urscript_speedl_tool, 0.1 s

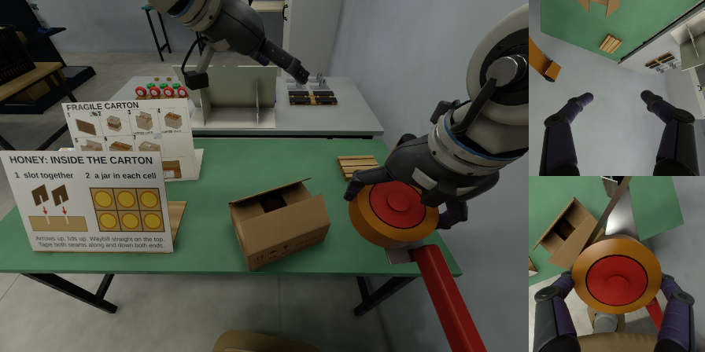R 189 270 190, 6 97 24, 91 5 -42, 99, tips 0 -58 147, 0 57 147. L 25 131 365, 58 62 53, -65 -4 76, 71, tips 0 44 146, 0 -44 147. Base. Camera 627, 0 72 69, 100 0 0

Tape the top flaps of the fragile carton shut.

speedl(in_tool([-0.010, -0.017, -0.006, -0.02, 0.02, -0.01]), a=5) # right
rq_move(84) # right
set_thumb([0.000, 0.000, 0.000]) # right
set_index([0.000, 0.000, 0.000]) # right
speedl(in_tool([0.011, 0.012, -0.016, 0.00, 0.00, 0.00]), a=5) # left
rq_move(110) # left
set_thumb([0.000, 0.000, 0.000]) # left
set_index([0.000, 0.000, 0.000]) # left
set_base([-0.096, 0.227, -0.38])
